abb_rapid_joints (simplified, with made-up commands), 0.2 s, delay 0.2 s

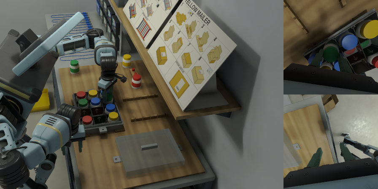R joints 146 64 -105 138 -75 88 -38, 347 -256 130, 0 1 -100, -94 -33 0, 57. L joints 120 40 -84 115 94 -96 -130, 448 156 105, 1 0 -100, -43 -90 -1, 47. Torso joints 386. Base. Camera 601 -1199 1208, 1 78 -62, 100 4 8
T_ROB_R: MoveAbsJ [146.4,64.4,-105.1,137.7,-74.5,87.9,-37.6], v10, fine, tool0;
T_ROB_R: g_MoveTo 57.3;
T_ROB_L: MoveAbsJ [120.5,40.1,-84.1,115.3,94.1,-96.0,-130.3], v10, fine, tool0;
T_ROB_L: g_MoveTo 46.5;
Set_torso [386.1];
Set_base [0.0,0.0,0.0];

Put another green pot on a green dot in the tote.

T_ROB_R: MoveAbsJ [146.2,64.3,-105.2,137.7,-74.6,87.8,-37.6], v10, fine, tool0;
T_ROB_L: MoveAbsJ [119.4,40.3,-86.3,115.6,92.1,-93.7,-130.4], v50, fine, tool0;
T_ROB_L: g_MoveTo 61.6;
Set_base [0.1,0.0,0.0];
